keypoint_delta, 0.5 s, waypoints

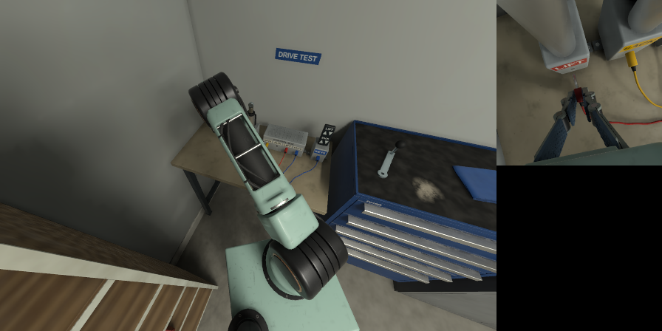R -127 656 693, 11 96 25, 93 -1 -36, 14. Camera 713, 0 79 61, 100 0 0

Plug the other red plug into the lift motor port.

R506500515514500496487500506
